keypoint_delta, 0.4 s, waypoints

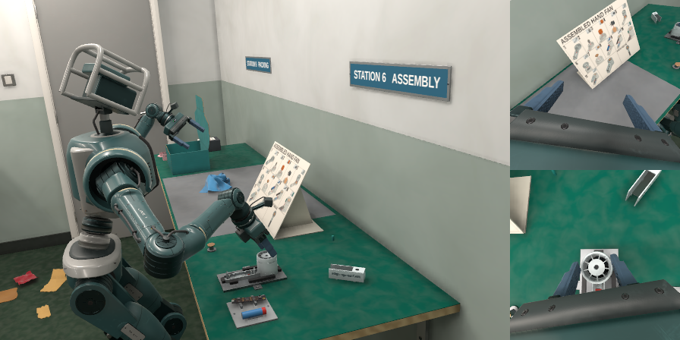R -5 606 1238, 44 87 23, 47 0 -88, 56. L -286 378 1875, 79 58 -20, -49 41 -77, 110. Base. Camera 694, -2 28 96, 100 7 0

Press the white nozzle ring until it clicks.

R499503500505499493497499507 B500500500
